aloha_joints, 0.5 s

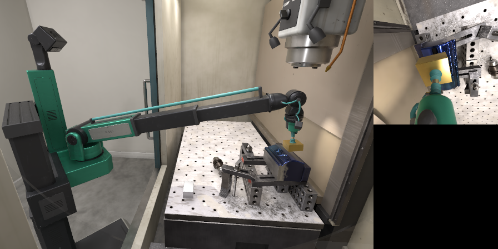R joints 51 104 287 287 -3 -96 84, 696 -827 1202, 4 -13 -99, -70 71 -12, 0. Torso joints 647. Camera -143 -1086 1556, 61 71 -35, 76 -65 1
[0.899, 1.807, 0.287, 0.287, -0.051, -1.681, 1.457, 0.00, 0.647]

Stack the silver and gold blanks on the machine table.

[0.898, 1.816, 0.287, 0.287, -0.051, -1.687, 1.457, 0.00, 0.647]
